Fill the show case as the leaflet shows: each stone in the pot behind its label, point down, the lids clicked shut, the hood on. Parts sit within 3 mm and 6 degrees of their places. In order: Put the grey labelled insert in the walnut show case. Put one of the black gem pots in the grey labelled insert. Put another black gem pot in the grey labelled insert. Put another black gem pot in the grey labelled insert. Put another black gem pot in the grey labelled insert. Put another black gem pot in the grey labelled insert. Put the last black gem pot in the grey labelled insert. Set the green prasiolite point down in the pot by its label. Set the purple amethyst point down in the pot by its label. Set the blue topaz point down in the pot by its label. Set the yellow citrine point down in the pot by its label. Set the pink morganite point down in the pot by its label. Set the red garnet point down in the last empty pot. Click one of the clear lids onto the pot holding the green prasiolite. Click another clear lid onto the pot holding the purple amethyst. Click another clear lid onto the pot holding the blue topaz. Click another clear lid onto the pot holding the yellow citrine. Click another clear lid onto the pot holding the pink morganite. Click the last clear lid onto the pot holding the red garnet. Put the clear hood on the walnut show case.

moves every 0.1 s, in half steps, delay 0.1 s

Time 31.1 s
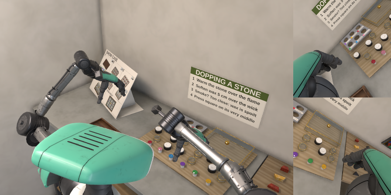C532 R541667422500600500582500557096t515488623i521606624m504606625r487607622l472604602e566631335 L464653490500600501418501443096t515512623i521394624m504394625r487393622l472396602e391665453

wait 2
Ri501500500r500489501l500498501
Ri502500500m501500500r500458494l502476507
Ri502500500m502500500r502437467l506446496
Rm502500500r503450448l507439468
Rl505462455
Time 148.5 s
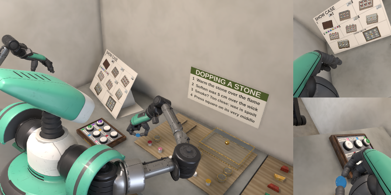C532 R491710494498600500401498513009t518529607i518563608m506545564r490541558l478542552e536669413 L373653540500600501441501419096t515512623i521394624m504394625r487393622l472396602e315665481

R401498539e469492555
R401500539501502501500e465496554
R399500538e458498558
R401500539503502500500
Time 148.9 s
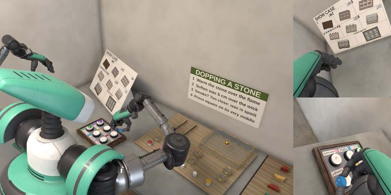C532 R469710502498600500401498515009t518529607i518563608m506545564r490541558l478542552e529668425 L372653540500600501441501419096t515512623i521394624m504394625r487393622l472396602e315665481

R401504539503504500500
R401510539
R411520536e443502550
R424528529
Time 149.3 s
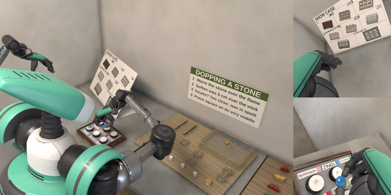C532 R448712511498600500401498516009t518529607i518563608m506545564r490541558l478542552e518668438 L372653540500600501441501419096t515512623i521394624m504394625r487393622l472396602e315665481

R452532519
R478536509
R494524503
hold
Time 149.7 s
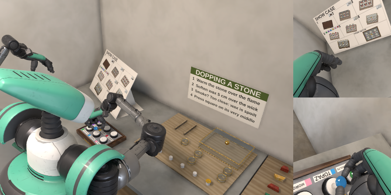C532 R439719514498600500401498516009t518529607i518563608m506545564r490541558l478542552e509671444 L372653540500600501441501419096t515512623i521394624m504394625r487393622l472396602e315665481

hold
hold
R501506501500488500500
R501512501500476500500
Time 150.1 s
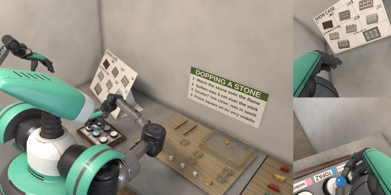C532 R439719514498600501401498515009t518529607i518563608m506545564r490541558l478542552e509671444 L372653540500600501441501419096t515512623i521394624m504394625r487393622l472396602e315665481

R500514503500470500500
R499514501500470500500
R499518501500478500500
R500518500500490500500
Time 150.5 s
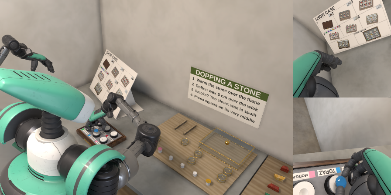C532 R439723515498600500400498494009t518529607i518563608m506545564r490541558l478542552e504674447 L372653540500600501441501419096t515512623i521394624m504394625r487393622l472396602e315665481

R501512499
hold
hold
hold
Rt500502499i500498500
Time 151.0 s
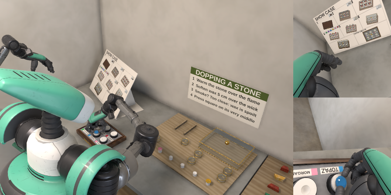C532 R439725515498600500400498492009t518529607i518563608m506545564r490541558l478542552e502675447 L372653540500600501441501419096t515512623i521394624m504394625r487393622l472396602e315665481

R500502500t499500500i500499500
Rt500499500i500501500
Rt500498500i500502500
Rt500497501i500503500
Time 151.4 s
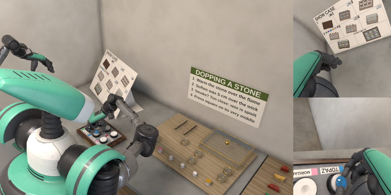C532 R439725515498600500400498492010t517529607i518563608m506545564r490541558l478542552e502675447 L372653540500600501441501419096t515512623i521394624m504394625r487393622l472396602e315665481

Rt500496501i500503500
Rt499495500i499506500m500499504r500500502l500499502
Ri499505499m500500506r500500504l501497503
Rt500498499m500499507r500499503l501498504
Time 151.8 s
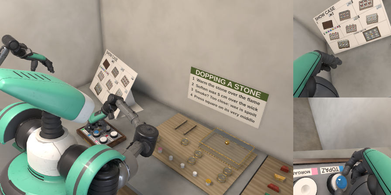C532 R439725515498600500400498492018t517524607i517569608m506544567r490541559l478541553e502675447 L372653540500600501441501419096t515512623i521394624m504394625r487393622l472396602e315665481

Rt500500499m500500505r500500502l501498503
Rm500500504r500500502l500500502
Rr500500502l500500502
Rr500500502
Rr500500502l500500502
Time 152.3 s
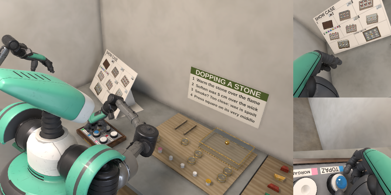C532 R439725515498600500400498492019t517523606i517571607m506544574r490541563l479539558e502675447 L372653540500600501441501419096t515512623i521394624m504394625r487393622l472396602e315665481

Rr500500502
Rr500500502l500500502
hold
R500488500t500499500i500501500r500499501
R500468500e503478503
R506454497
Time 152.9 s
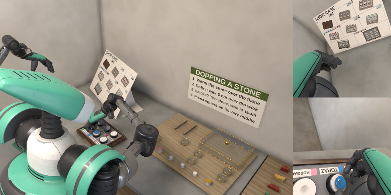C532 R439723515498600500400498492020t517523606i517571607m506544574r490540566l478539560e502675447 L372653540500600501441501419096t515512623i521394624m504394625r487393622l472396602e315665481

R516450491
R538454479500502500500
R562462465500504500500
R583476454499508499500e577490448
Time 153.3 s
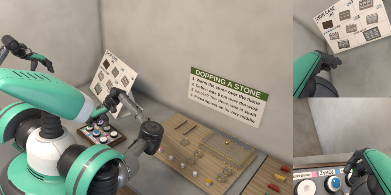C532 R444713512498600501400498493021t517522606i517572607m506544574r490540566l478539560e507670445 L372653540500600501441501419096t515512623i521394624m504394625r487393622l472396602e315665481

R593486448497510500500e581494434
R597492446499512501500e577498427
R597494446499514501500e569500424
R596498445497514500500e562502419
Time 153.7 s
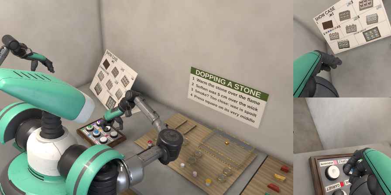C532 R464710501498600501400498501021t517522606i517572607m506544574r490540566l478539560e524669432 L373653540500600501441501419096t515512623i521394624m504394625r487393622l472396602e315665481

R597500446499514499500e553500419
R597502446499512499500e546500417
R597500446499512501500e539500415
R597500446499514501500e532500417
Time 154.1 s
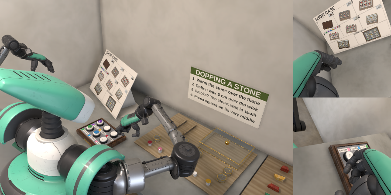C532 R485710489499600501401498511021t517522606i517572607m506544574r490540566l478539560e536669414 L372653540500600501441501419096t515512623i521394624m504394625r487393622l472396602e315665481

R597500446499514499500e525496418
R596500445499512499500e519496423
R596500445499512499500e513496426
R597500446497512500500e509494430
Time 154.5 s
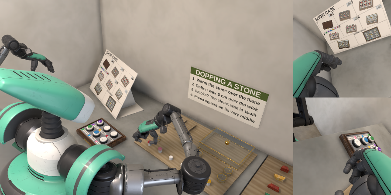C532 R506710477499600501402498521021t517522606i517572607m506544574r490540566l478539560e542668396 L372653540500600501441501419096t515512623i521394624m504394625r487393622l472396602e315665481

R596498448500514500500e506492435
R596500448500514500500e503492441
R597500446499512499500
R597498446499512499500
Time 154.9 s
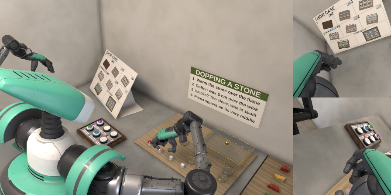C532 R526710466499600502405498531021t517522606i517572607m506544574r490540566l478539560e543667381 L372653540500600501441501419096t515512623i521394624m504394625r487393622l472396602e315665481

R594500446499514499500
R596500448499514499500
R597500446499512499500
R597506446499512501500
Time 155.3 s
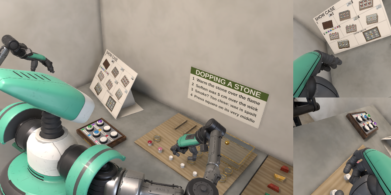C532 R547710454499600501408499540021t517522606i517572607m506544574r490540566l478539560e542666372 L372653540500600501441501419096t515512623i521394624m504394625r487393622l472396602e315665481

R594512446499512501500e499494490
R586522451499510499500
R573534461500508497500
R551542473
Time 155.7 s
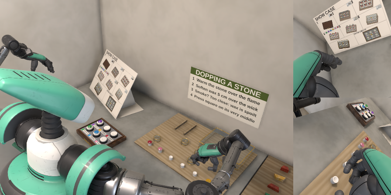C532 R566713443498600501412498547021t517522606i517572607m506544574r490540566l478539560e542666369 L373653540500600501441501419096t515512623i521394624m504394625r487393622l472396602e315665481

R526540487
R507530496499500499500
hold
R500502500
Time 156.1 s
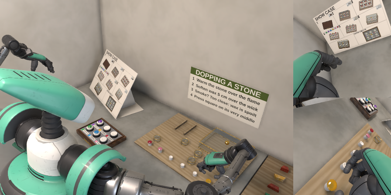C532 R572721440499600501412498548021t517522606i517572607m506544574r490540566l478539560e542668370 L373653540500600501441501419096t515512623i521394624m504394625r487393622l472396602e315665481

hold
hold
R499516499
R497530497t500503500i500497500
R499536496500502500500t500505500i500495500
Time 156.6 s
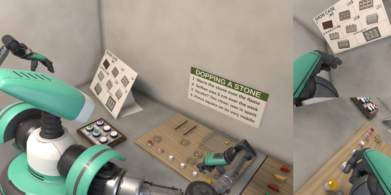C532 R572722440499600501412499548021t517522606i517572607m506544574r490540566l478539560e542668370 L372653540500600501441501419096t515512623i521394624m504394625r487393622l472396602e315665481

R500532497
R500520500t501503500i501495500
Ri501495500
R500500500t501502500i501495500
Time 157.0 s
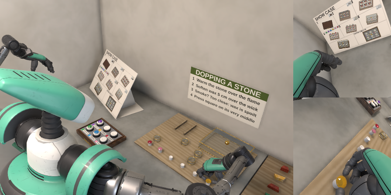C532 R571729440499600501413499549013t517527606i517566608m506544574r490540566l478539560e542670370 L373653540500600501441501419096t515512623i521394624m504394625r487393622l472396602e315665481

Rt500502500i500495500
Rt500503500i499500500
Rt500504500i500501500
Rt500501499i501497499l501500499
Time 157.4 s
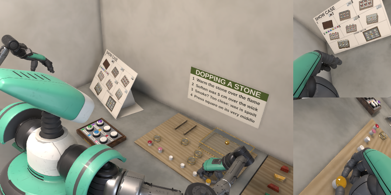C532 R571729440499600501413499549009t518529607i518563608m506544574r490540566l478539560e542670370 L372653540500600501441501419096t515512623i521394624m504394625r487393622l472396602e315665481

Rt500502499i501494498m500500497r500500497l501500497
hold
Rt500502499m500500497r500500497l501500497
Rt500503498m500500497r500500497l501500497
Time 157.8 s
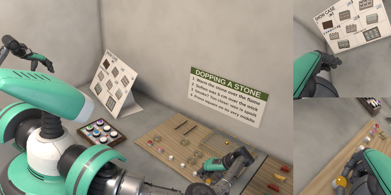C532 R571729440499600501413499549009t518529607i518563608m506544572r490540564l479539558e542670370 L372653540500600501441501419096t515512623i521394624m504394625r487393622l472396602e315665481

Rm500500497
R501498499m500500497r500500497l500500498
R500482500
R500462500m500500497r500501498l500501498
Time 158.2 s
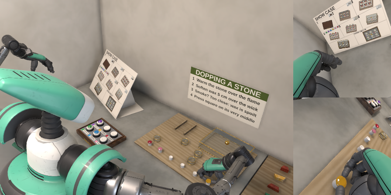C532 R571729440499600501413499549009t518530606i518563608m507544568r490540561l479539555e542670370 L372653540500600501441501419096t515512623i521394624m504394625r487393622l472396602e315665481

R493442504
R481434512500498500500
R458442531500496500500m500501499r500501499l500501499e501480499
R437454547500494500500
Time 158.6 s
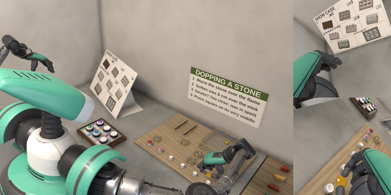C532 R570718441499600501412499548009t518530606i518563608m507544565r490540559l479540553e542667369 L373653540500600501441501419096t515512623i521394624m504394625r487393622l472396602e315665481

R423468555501492501500
R415482558501490501500r499501499l500501500
R412492561499490501500
R412496561499490501500
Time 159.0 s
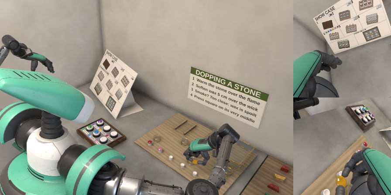C532 R554711452499600501410499543009t518530606i518563608m507545565r490541558l478541552e542666371 L372653540500600501441501419096t515512623i521394624m504394625r487393622l472396602e315665481

R412498561501490501500e504502540
R412498561501490501500e504498545
R412498561501490501500
R412500561501488501500
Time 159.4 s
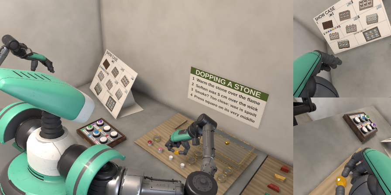C532 R535710465499600500407499536009t518530606i518563608m507545565r490542557l478542552e543666380 L373653540500600501441501419096t515512623i521394624m504394625r487393622l472396602e315665481

R412498561501488499500
R411498563501490499500
R412498561501490501500e490502569
R412498561501490501500e486498570
